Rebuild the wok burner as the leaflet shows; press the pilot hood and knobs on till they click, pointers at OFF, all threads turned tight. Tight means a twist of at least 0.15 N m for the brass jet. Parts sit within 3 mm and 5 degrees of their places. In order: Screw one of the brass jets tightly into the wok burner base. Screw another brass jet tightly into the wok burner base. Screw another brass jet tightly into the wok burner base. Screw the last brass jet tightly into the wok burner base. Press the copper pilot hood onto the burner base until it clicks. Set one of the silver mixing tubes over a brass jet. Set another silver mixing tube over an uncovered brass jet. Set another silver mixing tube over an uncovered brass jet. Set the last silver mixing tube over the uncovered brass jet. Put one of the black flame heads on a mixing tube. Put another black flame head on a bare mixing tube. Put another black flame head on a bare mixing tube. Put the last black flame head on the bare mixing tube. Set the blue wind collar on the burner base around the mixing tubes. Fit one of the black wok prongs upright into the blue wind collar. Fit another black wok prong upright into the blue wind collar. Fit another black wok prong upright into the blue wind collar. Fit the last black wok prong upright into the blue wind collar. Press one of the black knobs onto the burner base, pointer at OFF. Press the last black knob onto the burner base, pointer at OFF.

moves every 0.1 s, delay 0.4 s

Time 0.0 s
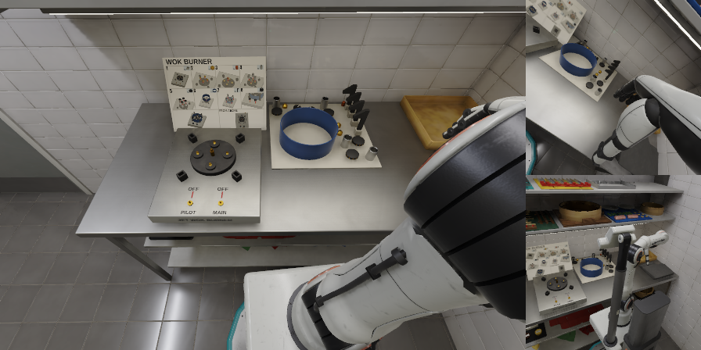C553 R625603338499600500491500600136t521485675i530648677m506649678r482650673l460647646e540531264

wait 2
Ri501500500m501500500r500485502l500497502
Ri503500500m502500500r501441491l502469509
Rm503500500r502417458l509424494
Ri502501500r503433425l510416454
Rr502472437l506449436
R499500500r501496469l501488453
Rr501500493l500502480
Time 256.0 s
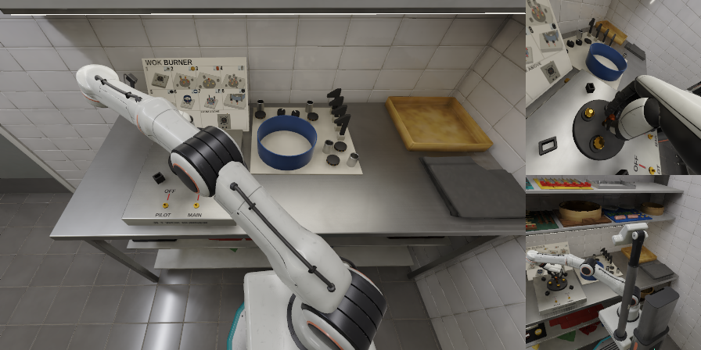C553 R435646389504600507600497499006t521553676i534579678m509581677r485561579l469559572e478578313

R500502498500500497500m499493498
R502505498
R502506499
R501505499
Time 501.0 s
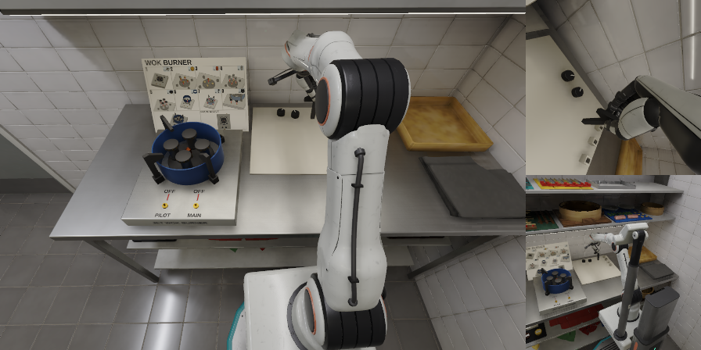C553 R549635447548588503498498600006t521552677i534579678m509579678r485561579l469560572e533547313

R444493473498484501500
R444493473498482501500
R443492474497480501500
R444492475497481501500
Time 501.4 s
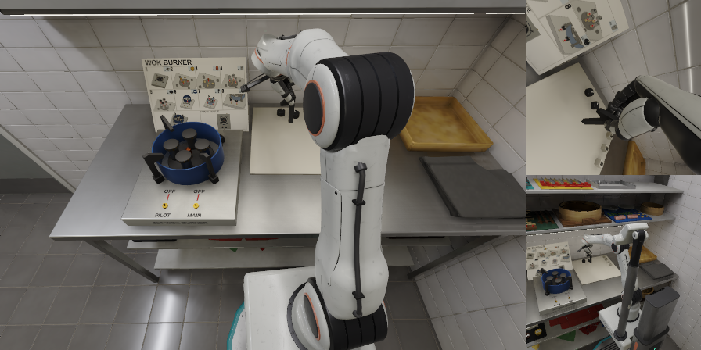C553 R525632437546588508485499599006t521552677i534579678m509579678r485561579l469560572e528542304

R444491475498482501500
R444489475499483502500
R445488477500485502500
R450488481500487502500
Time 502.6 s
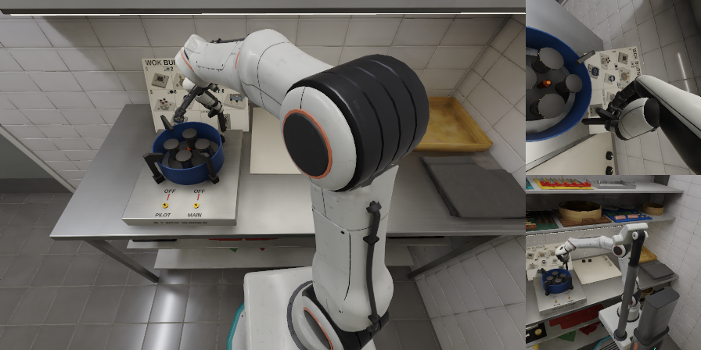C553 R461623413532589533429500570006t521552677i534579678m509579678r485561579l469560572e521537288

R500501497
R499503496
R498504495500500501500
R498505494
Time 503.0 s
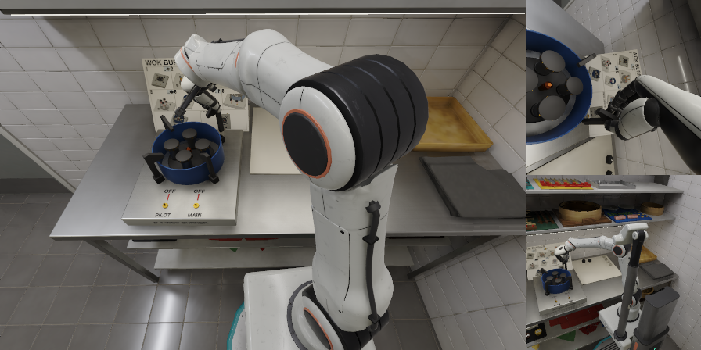C553 R460623413531589533427500569006t521552677i534579678m509579678r485561579l469560572e521537288

R498505494
R498504495
R499502497
R501502498
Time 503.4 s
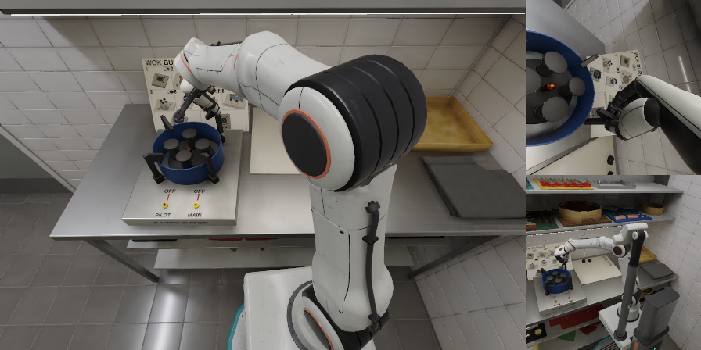C553 R459625412531589533427499569006t521552677i534579678m509579678r485561579l469560572e521537288

R502502499
R501503499
R501503499
R501502499
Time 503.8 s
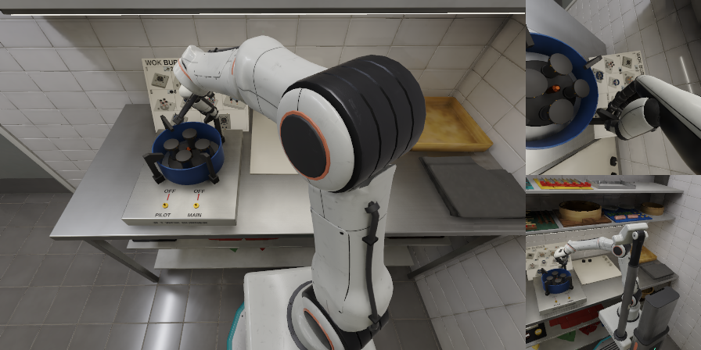C553 R458628411530589533427499569006t521552677i534579678m509579678r485561579l469560572e520537288

hold
hold
hold
hold
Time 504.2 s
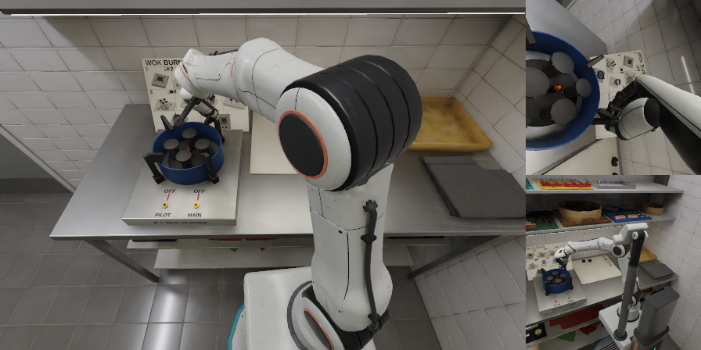C553 R458630411530589533427499569006t521552677i534579678m509579678r485561579l469560572e520537289

hold
R502498498
R503498498
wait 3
R501501499
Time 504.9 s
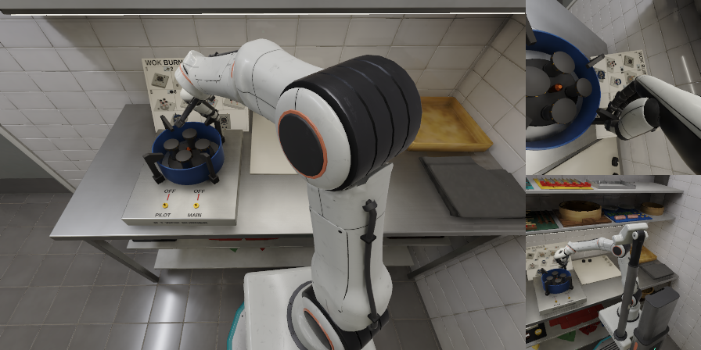C553 R458630411530589533427499569006t521552677i534579678m509579678r485561579l469560572e520537289

R501505499
R501508499
R501508499
R501507498
R502506498
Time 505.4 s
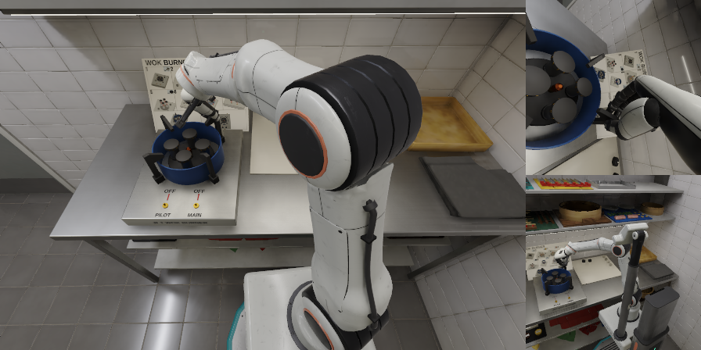C553 R458631411530589533427499569006t521552677i534579678m509579678r485561579l469560572e520537289

R502503499
R501500499
hold
hold
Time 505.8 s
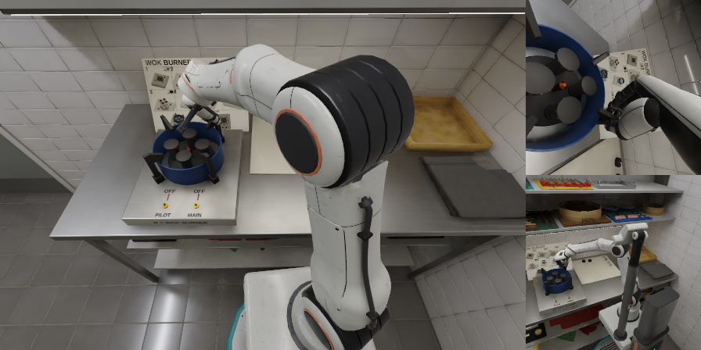C553 R458635411530589533427499569006t521552677i534579678m509579678r485561579l469560572e519537290

R502497499t503520493i498489496m499490495
R502496499t501507498i499496499m500496499
Rt500499500i500501500m500501500
Ri500501500
Rt500499500i500502500m500502500
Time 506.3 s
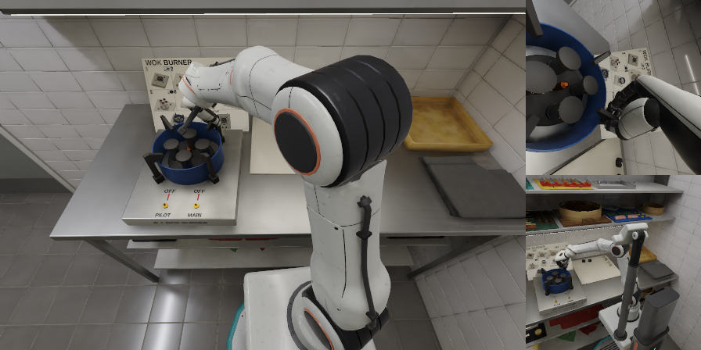C553 R458636411530589533427499569006t522552677i534579678m509579678r485561579l469560572e519538290

Rt500498500i500502500m500502500
Rt500495499i500506499m500506499r500499502l500499502
R501499499i500506499m500506499
Rr500497508l501497507
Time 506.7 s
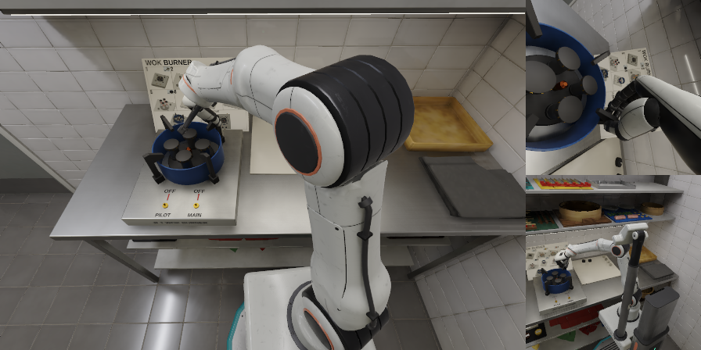C553 R458635411530589533427499569010t522550677i534581679m510581679r485561579l469560572e519537290

R502500500499500501500t500498500i500503500m499503500r500498505l502496506
R504501501497500503500r501496506l501498507
R507502504494501505500r501498505l501500505
R509504506492501506500
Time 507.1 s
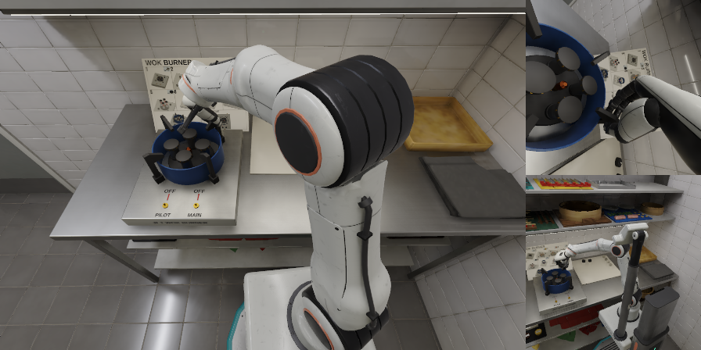C553 R458635411530589533427499569020t522546676i534587678m510586678r485560581l468559574e519537290

R508506506491500508500r500500503l501500502
R507508505490500510500r499501502
R506507505489500511500l500500501
R506508504489500511500r500501502
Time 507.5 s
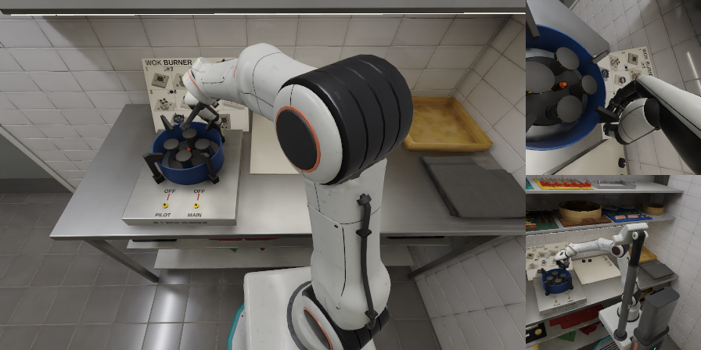C553 R459636411527592529428500569024t522544676i534589678m509589678r486556589l469555582e520538292

R505507503491500509500
R502504501495500506500
R500501498498500503500
R500500497
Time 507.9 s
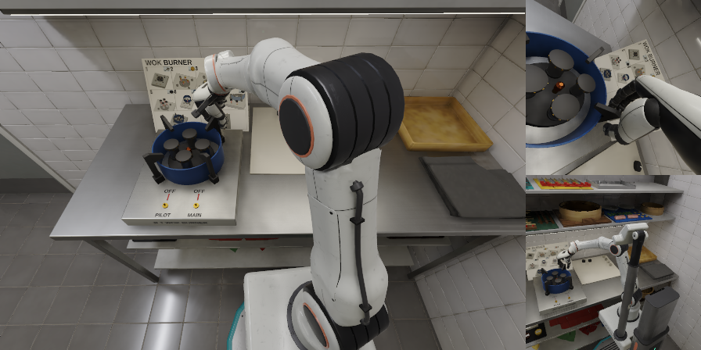C553 R461640413515598514428501569024t522544676i534589678m509589678r486556593l470556584e521540297

R500500497
hold
R500499498
hold
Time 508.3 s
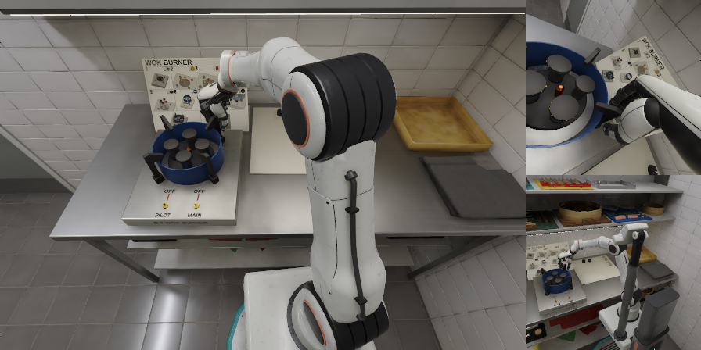C553 R461642413506600506427500569024t522544676i534589678m509589678r486557594l470556585e522542301

hold
Ri500499500
R500499498
hold
R500499497
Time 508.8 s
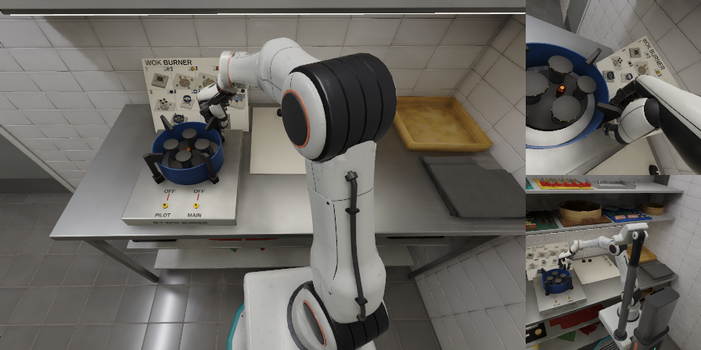C553 R460643413506600506428500569024t522544676i534589678m509589678r486557594l470556585e522542301

R500499498
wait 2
Ri500501500
R502499499t500496500i500505500m500504500
R506497503499501500500t500491500i500512500m500509500
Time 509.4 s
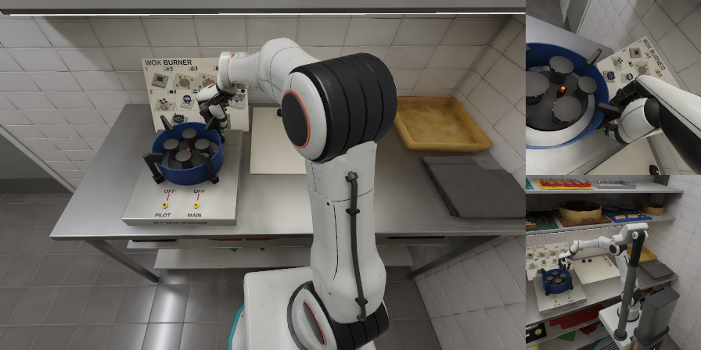C553 R460643413506600506428500569024t522544676i533588678m509589678r486557594l470556585e522541301

R512496509499502501500t500486500i501519500m500514500
R520495515499503501500t500488500i500513500m500512500
R526496519499503501500i500505500
R535500523499504501500i500499500
R543506525499505501500
R550510527499505502500
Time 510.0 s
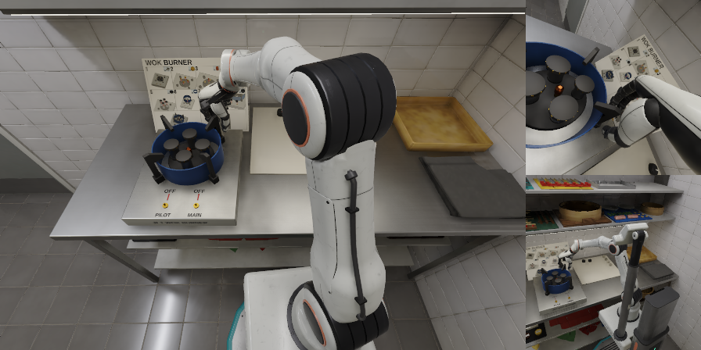C553 R462642415505600505429501570044t522535676i534601678m509598678r486557594l470556585e522542302

R553511529500506502500
R554512530500506501500
R552512531499506501500
R549514536499506501500
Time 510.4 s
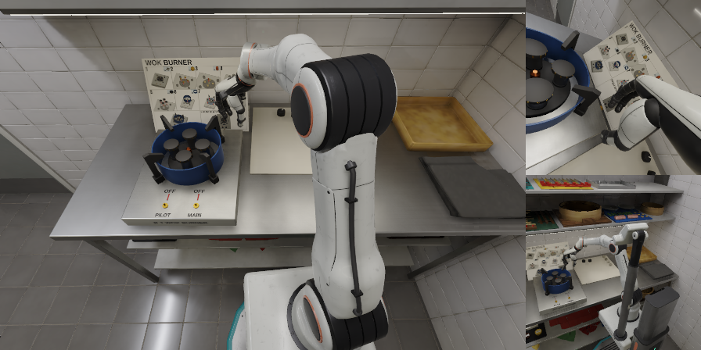C553 R476643424504600502433501574056t522528676i534606678m509605678r486557594l470556585e525544307

R544515540500505501500
R536515542501504500500
R529515542501504500500
R523514539501503500500
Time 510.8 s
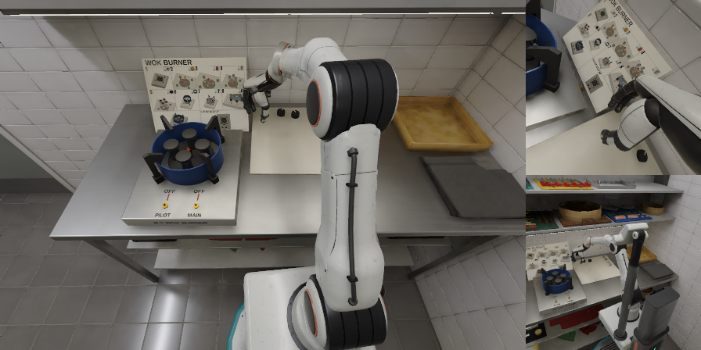C553 R498648437501600500439501580057t522528676i534605678m509605678r486557594l470556585e532550317

R520512535501503500500
R516513530
R512515525
R508514519
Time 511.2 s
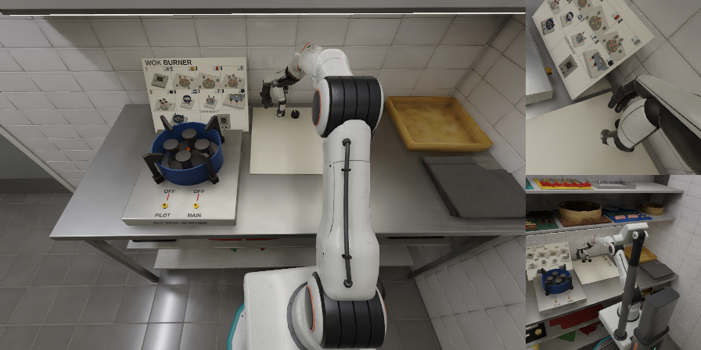C553 R515655456500600498445501583057t522528676i534605678m509605678r486557594l470556585e538565332

R505510513
R502505506
hold
hold
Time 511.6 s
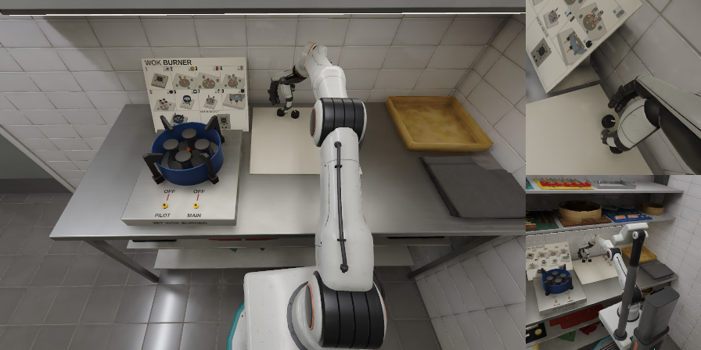C553 R522662469500600498447502585057t522528676i534605678m509605678r486557594l470556585e541583343

hold
hold
hold
R499499500
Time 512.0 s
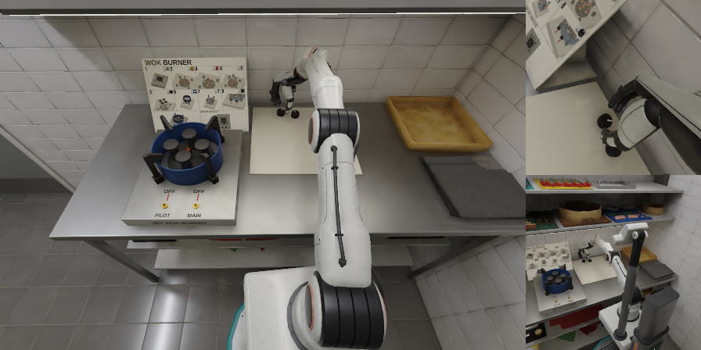C553 R524665473500600499447501585057t522528676i534605678m509605678r486557594l470556585e542590345

R498499500
R499499499
hold
hold
R500503499500500501500t500502500i500498500m500498500
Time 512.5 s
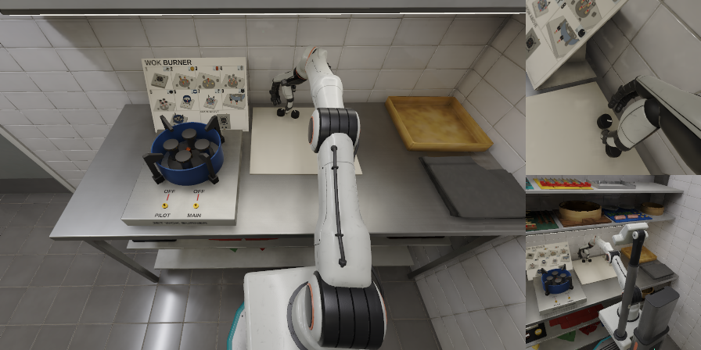C553 R523665473500600499447501585057t522528676i534605678m509605678r486557594l470556585e541590345

R500508499t500505500i500496500m500495500
R501512498i500496500
R501512498t500504500i500496500m500495500
R501511499t500503500i500496500m500496500
